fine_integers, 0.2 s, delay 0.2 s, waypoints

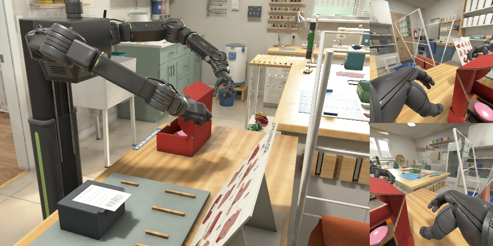R 616 -162 167, -18 66 -73, 92 38 11, 42, tips 12 12 104, 20 66 106, 5 67 105, -9 34 55, -18 33 50. L 614 161 167, -18 -65 -73, -92 38 -11, 42, tips 13 -12 104, 20 -67 105, 5 -66 105, -8 -34 55, -18 -33 50. Base. Camera 943 -1160 535, -32 88 -34, 94 35 2
61615,-16169,16680,-13488,-21145,-6603,4188,1241,1220,10431,1985,6648,10551,488,6687,10500,-862,3359,5544,-1793,3316,4995,61399,16098,16658,13546,-21127,6582,4210,1280,-1185,10425,1980,-6672,10536,545,-6639,10502,-810,-3405,5535,-1812,-3273,5038,0,0,0

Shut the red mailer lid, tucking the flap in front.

61135,-15299,16744,-13517,-21285,-6641,4260,1304,1340,10445,1960,6707,10480,490,6663,10545,-873,3355,5608,-1712,3320,4990,61340,14891,16666,13683,-21234,6725,4216,1291,-1174,10425,2008,-6626,10529,548,-6630,10502,-817,-3335,5554,-1791,-3248,5074,-15,90,-6
